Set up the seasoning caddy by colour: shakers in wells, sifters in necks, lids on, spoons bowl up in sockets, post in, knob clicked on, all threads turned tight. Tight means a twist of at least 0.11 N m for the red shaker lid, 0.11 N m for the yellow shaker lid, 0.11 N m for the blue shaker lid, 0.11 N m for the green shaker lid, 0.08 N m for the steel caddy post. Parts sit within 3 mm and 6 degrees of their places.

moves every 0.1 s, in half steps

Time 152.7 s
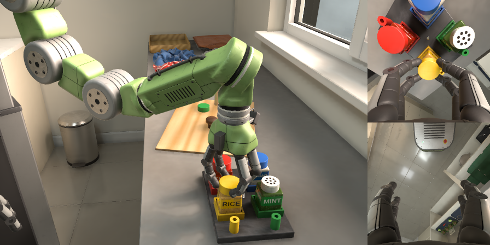C527 R410594333500600500577500564126t518426647i518574647m482574647r482426647e346559366 L520604378500600499566499425028t519522647i518478646m482479647r482521646e455566412

L499500502502562499500t500499500i500502500m500502500r500498500
L497498503502524499500t500501500i500499500m500499500r500501500
L499500502500504500500t500501500i500499500r500501500
L499502502500492500500t500502500i500498500m500498500r500502500
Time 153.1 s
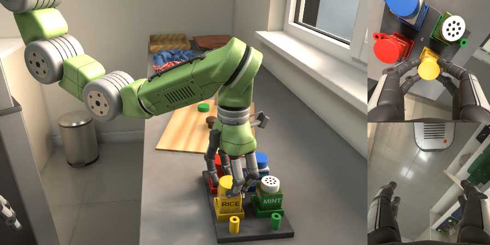C527 R410594333500600500577500564126t518426647i518574647m482574647r482426647e346559366 L520604378500600500551500414031t519524647i518476647m482477647r482523647e455567411

L499500502500454500500t500502500i500497500m500498500r500502500
L498498501500416500500t500505500i500495500m500495500r500505500
L498498501500398500500i500497500r500505500
L498498501500394500500t500502500r500505500
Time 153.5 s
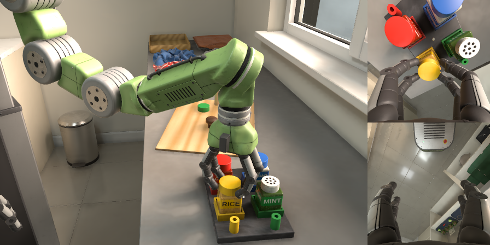C527 R410594333500600500577500564126t518426647i518574647m482574647r482426647e346559366 L520604378500600500592500460040t519529647i518472647m482473647r482528647e455565412

L496498501500392500500t500500499r500501500
L498496501499394498500
L498498501499394498500
L498498499500394500500
